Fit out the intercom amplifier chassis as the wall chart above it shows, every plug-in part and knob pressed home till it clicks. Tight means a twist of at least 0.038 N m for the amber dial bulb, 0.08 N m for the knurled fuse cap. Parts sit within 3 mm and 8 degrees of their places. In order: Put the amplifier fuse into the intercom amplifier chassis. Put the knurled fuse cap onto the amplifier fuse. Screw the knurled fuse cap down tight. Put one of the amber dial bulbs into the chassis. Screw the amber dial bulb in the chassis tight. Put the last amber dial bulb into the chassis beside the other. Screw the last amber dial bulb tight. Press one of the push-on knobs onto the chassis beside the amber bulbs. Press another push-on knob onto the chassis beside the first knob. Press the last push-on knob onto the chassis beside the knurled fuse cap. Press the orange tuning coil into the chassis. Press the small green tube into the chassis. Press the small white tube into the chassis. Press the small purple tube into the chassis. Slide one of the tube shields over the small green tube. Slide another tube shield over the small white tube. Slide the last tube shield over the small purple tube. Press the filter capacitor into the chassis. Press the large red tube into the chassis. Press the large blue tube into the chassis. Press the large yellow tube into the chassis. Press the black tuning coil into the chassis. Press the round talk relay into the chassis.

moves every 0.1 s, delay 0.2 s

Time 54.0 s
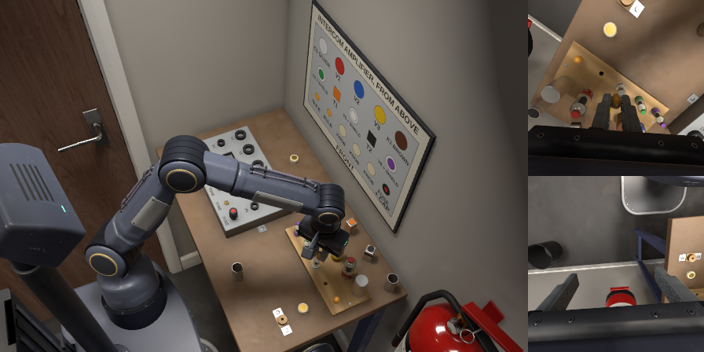C553 R527756306500600500458500591110e459684270 L537776402501600500412500547014e461691406

L463497544500470501500
L462502545500470500500
L461504545500470500500
L461505546500470500500
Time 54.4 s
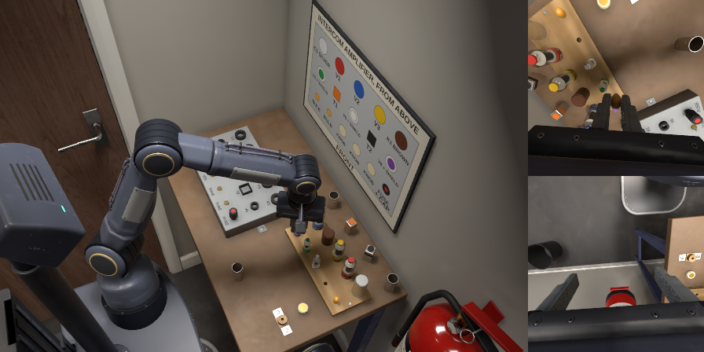C553 R527756306500600500458500591110e459684270 L523774419500600500400500506014e449685411

L461505545500470500500
L462504544500471500500
L462504544500471501500
L462505545501471501500
